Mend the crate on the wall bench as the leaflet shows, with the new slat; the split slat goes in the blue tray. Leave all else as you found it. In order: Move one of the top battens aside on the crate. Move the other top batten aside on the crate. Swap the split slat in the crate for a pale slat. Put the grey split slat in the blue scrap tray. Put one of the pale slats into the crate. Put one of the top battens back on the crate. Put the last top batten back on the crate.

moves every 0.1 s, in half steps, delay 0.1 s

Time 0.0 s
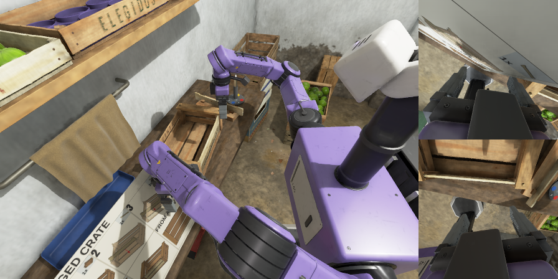C548 R502638416500600500505500600094e571622446 L456659331500600500505500600094e510582271

hold
R500496500 L500496500
R500484500e500484500 L500484500e500484500
R500466500e500466500 L500466500e500466500
R501446498e498450499 L500446500e500448500
R501430498e494444500 L501432498e503440499
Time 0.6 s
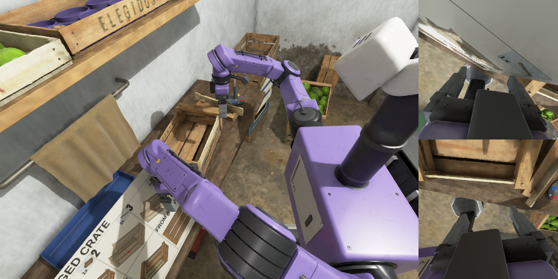C548 R502636416500600500505500600094e570620446 L455657331500600500505500600094e510580271

R501432498e494444500 L501434498e503440499
R500436500e496444500 L501436498e503442499
R500446500e500446500 L500446500e500446500
R500446500e500446500 L500446500e500446500
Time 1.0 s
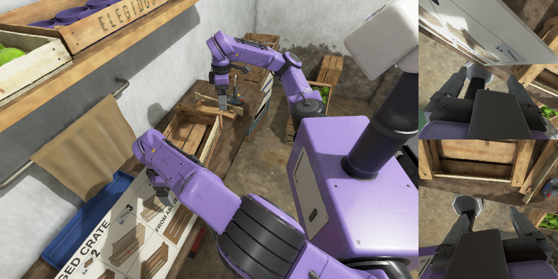C548 R502626416500600500505500600094e570611446 L456647331500600500505500600094e510571271

R500446500e500446500 L500446500e500446500
R500446500e500446500 L500446500e500446500
R501454498e506444500 L500456500e497448501
Re509456499 L500472500e497462501
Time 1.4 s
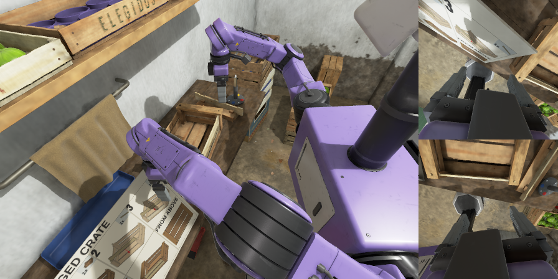C548 R502616416500600500505500600094e570600446 L456637331500600500505500600094e510560271

R500486500
hold
hold
hold
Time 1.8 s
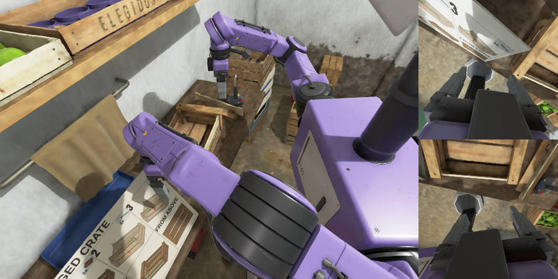C548 R502613416500600500505500600094e571597446 L456635331500600500505500600094e510557271

hold
R490508466500496500470 L512500470500498500470
R480520433500494500500 L525504439500494500500
R467530397500490500500 L538508403500490500500
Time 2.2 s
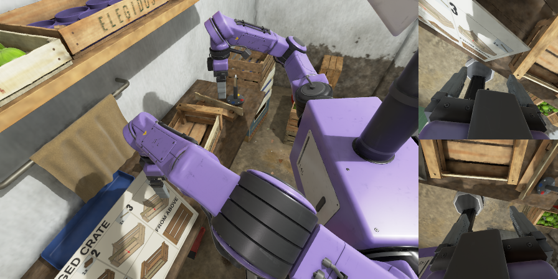C548 R502614416500600500504500600090e570597446 L456635330500600500505500600077e510557271

R462536378500490500500e411510491 L544510382500488500500e523456445
R459538368500488500500 L549512371500488500500e539446401
R459538368500488500500 L552514368500488500500
R458538366500486500500e383504469 L554514369500488500500
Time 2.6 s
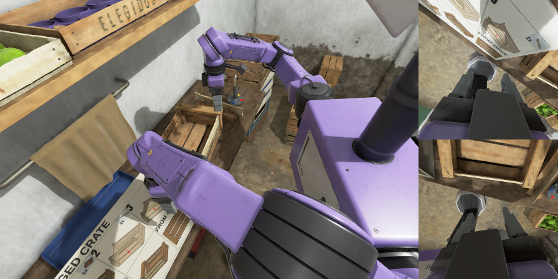C548 R496620396500600500498500600064e552599444 L463637311500600500498500600064e517546254

R457540368499488502500e381516459 L552516368501488498500
R457540368499488502500 L551516367501488498500
R457540368499488502500 L549518366501488498500
R457540368497488501500e388522430 L549518366498488499500
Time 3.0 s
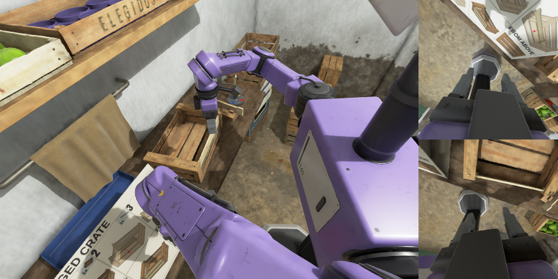C548 R490626377500600501492499600064e538600439 L471639293499600501492499600064e523542242

R459540368497488501500e391528418 L549520366498488499500
R459542368497488501500e400530413 L548520368498486499500
R458540370499488502500e405530405 L547520370499486497500
R462538383499488502500e423532410 L542518383499488497500
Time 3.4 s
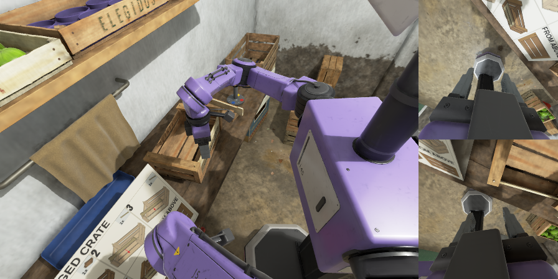C548 R482633354501600501484500599064e516605422 L480642269499600501484499599064e536540224

R466532395499490502500e436528415 L537518394498490499500e554510433
R471528408497490501500e450526423 L533514405498492499500e544546395
R473526419497492501500e458522429 L530514417498492499500e536610340
R477524425497492501500e465522433 L525512424e533676306
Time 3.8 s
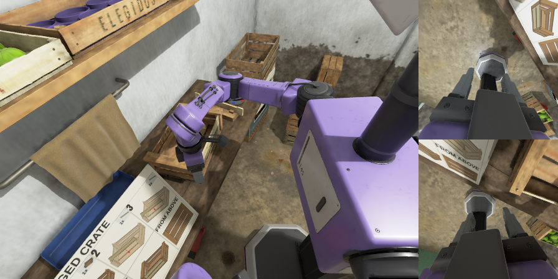C548 R477638337500600500479500598064e507609409 L486645252500600501479499598064e544546208

R476522427499494502500e470520436 L520514426498492499500e532726314
R476522427499494502500e473520435 L518514425497492501500e538760351
R475524425500494500500e474520427 L519514423496490500500
R475524425500492500500e477518425 L519514428496492500500
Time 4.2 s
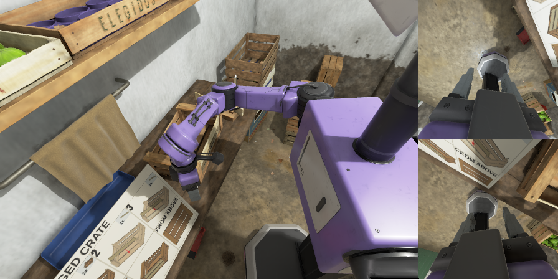C548 R473642324500600500475500597064e502612398 L490647241500600502475498597064e551585181

R482518445e484514444 L513512447496494500500
Re493508471 L507508466
L502504484
hold
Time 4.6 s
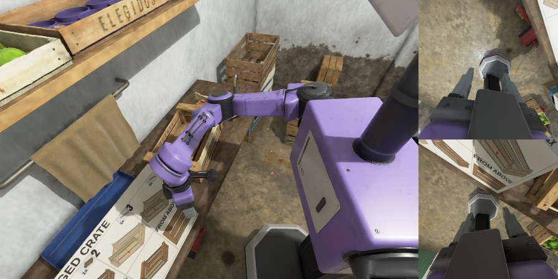C548 R471645316501600501472499596064e500613391 L492649233500600501473499596064e555609179

R501500503
hold
B500500499
B500500494
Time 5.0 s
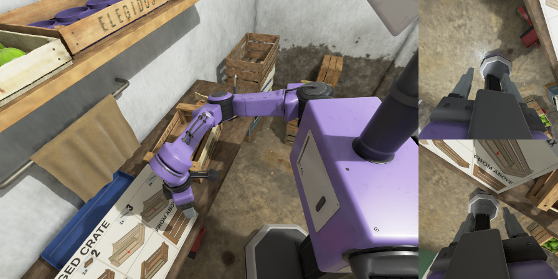C548 R471645316500600500472500596064e500613391 L492649233500600500472500596064e555609178

B499500488
B499500481
B498500476
L499500502 B498500469
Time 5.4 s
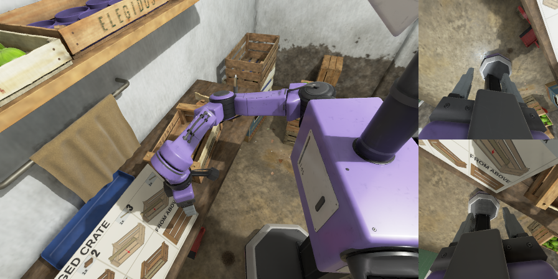C548 R471645319500600500475500597064e503613393 L490649235500600500475500597064e551609179

R499500502 L499500502 B497500464
B497500458
B497500453
B497500447
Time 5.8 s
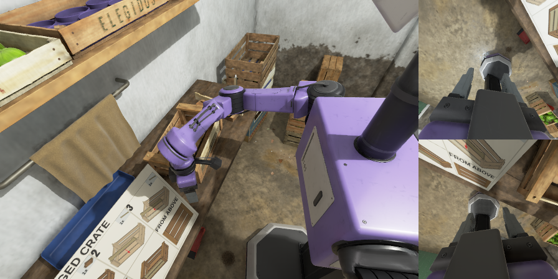C548 R473645330500600500484500599064e512613401 L484649244500600500484500599064e540608183

B496500442
L499500502 B495500437
R502500501 B495500433
B495500429
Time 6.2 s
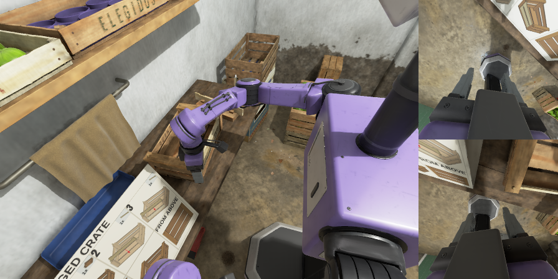C548 R480645349500600500502500600064e534613413 L476649264500600500503500600064e516607195

R501500503 B495500425
B494500421
B494500418
B494500415
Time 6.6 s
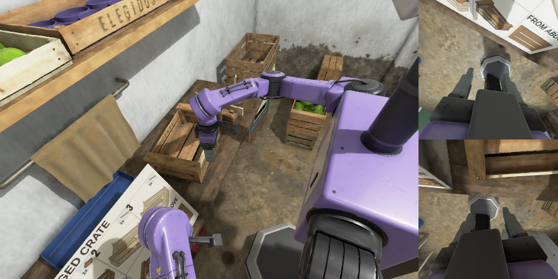C548 R491645368500600500521500598064e553613420 L471649284500600500521500598064e500607207

L502498501 B494500413
B494501411
B494501409
B494501407
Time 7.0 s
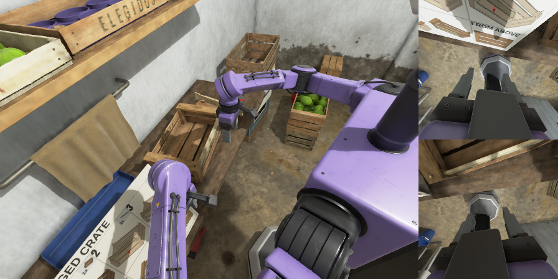C548 R513645390500600500546500589064e590613424 L470649316500600500547500588064e475607237

B493501407
B493501407
R503498499 B493501407
B494501407
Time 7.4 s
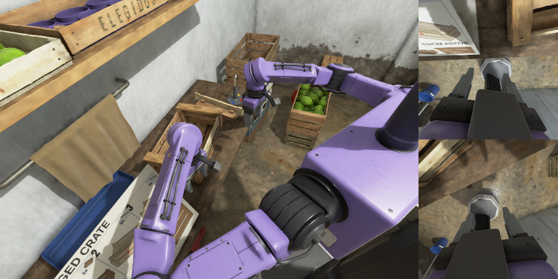C548 R535645404500600500565500576064e614613420 L477649341500600500565500576064e465607259

B494501408
B494501410
B493501412
B494500414
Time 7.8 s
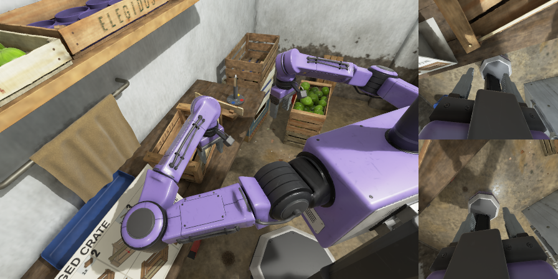C548 R567645414500600500584500554064e650613405 L493649370500600500584500554064e458607299

B494500416
B495500419
B494500422
B495500426
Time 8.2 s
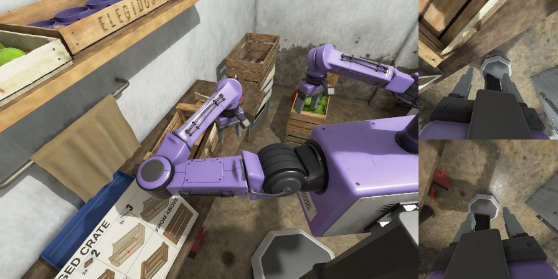C548 R590645415500600500593500536064e667613392 L509649387500600500594500535064e459607321

R498500499 B495500430
B496500434
B496500439
B496500444
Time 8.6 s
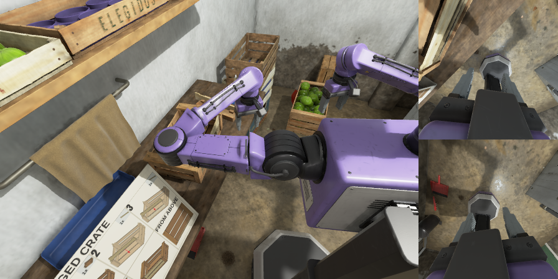C548 R613645411500600500599500516064e683613373 L527649400500600500599500516064e466607345

L498500499 B496500449
B497500454
B497500460
B498500466
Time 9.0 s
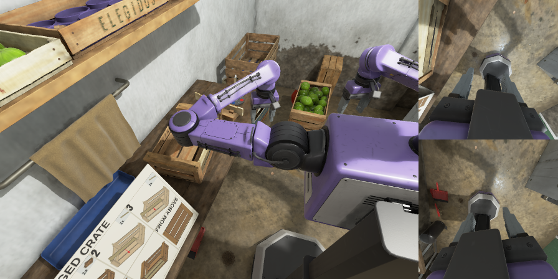C548 R629645406500600500600500502064e693613358 L543649408500600500600500501064e473607362

B498500472
R498500499 B498500478
B498500484
R496500500 L496500498 B499500490
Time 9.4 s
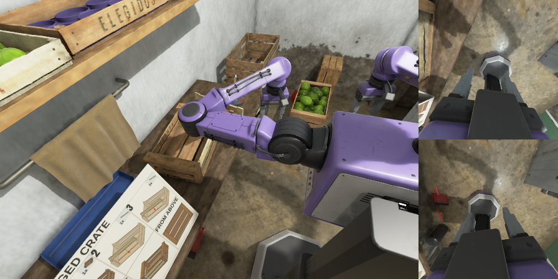C548 R637645402500600500600500493064e697613349 L552649411500600500600500493064e479608371

hold
R499500502 B502500504
B506500512
B511500521
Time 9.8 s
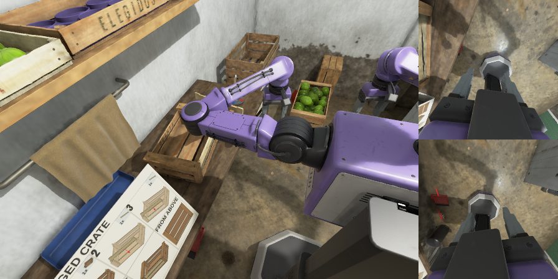C548 R638645401500600500600500491064e698613347 L553649411500600500600500491064e480609372

R499500502 B514501529
B518501538
B522501545
R497500501 L498500499 B526501551
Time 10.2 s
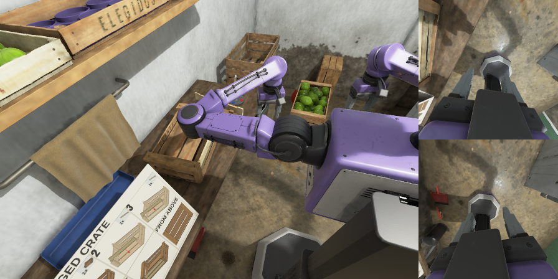C548 R633645409500600500600500499064e696613360 L547649413500600500600500499064e477609369

B529502558
B532502564
R497500501 L497500501 B535502569
B537503573
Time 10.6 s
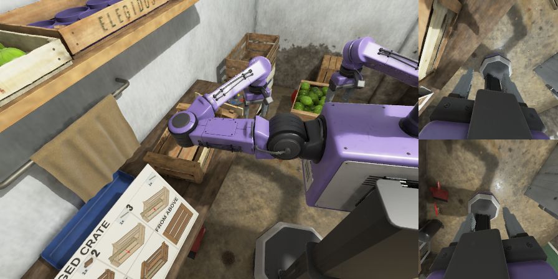C548 R618645425500600500599500515064e688613386 L533649414500600500599500515064e471609360

L498500499500498500500 B539503580
B541503582
B543504584
L498500499 B544504588
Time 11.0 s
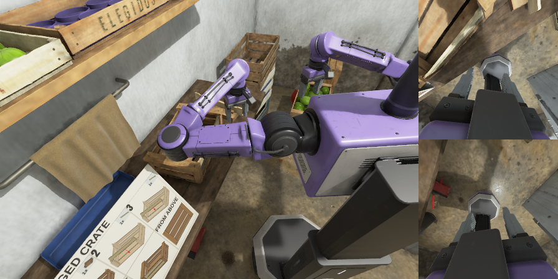C548 R594645442500600500593500536064e671613419 L513649413500600500593500536064e465610347

B544504589
B545504588
B545504589
R498500499 B544504588
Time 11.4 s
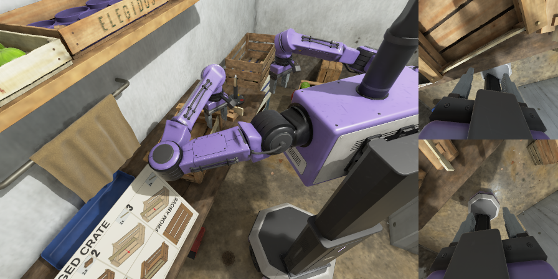C548 R559645456500600500579500561064e635613459 L489649406500600500579500561064e462610326

B543504586
B542504583
B541504580
B539503576
